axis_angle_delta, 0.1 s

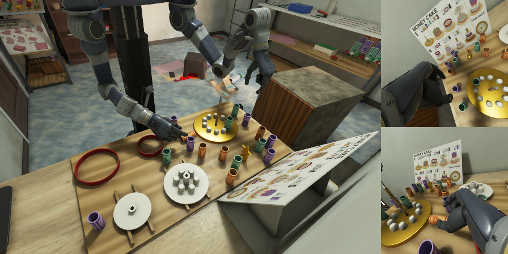R 481 -10 74, 14 79 -59, 98 -4 17, 24, tips 15 19 124, 15 74 125, 7 43 74, -10 40 67, -21 39 60. L 530 285 230, -14 -7 -99, -99 -8 15, 29, tips 15 -16 124, 15 -77 125, 7 -44 75, -10 -40 66, -21 -39 60. Base. Camera 946 -282 607, -60 40 -69, 52 85 5

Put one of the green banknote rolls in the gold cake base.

right position: -0.1 0.1 -1.5; rotation: 0.15 -0.13 -0.98 1.6; gripper: 1.8; thumb: 0.0 0.3 0.0; index: 0.0 -0.3 0.0; middle: 0.0 0.0 -0.1; ring: 0.0 0.0 -0.1; little: 0.0 0.0 0.0
left position: 0.0 0.0 0.0; gripper: 3.0; thumb: 0.0 0.0 0.0; index: 0.0 0.0 0.0; middle: 0.0 0.0 0.0; ring: 0.0 0.0 0.0; little: 0.0 0.0 0.0
base: 0.0 0.0 0.0
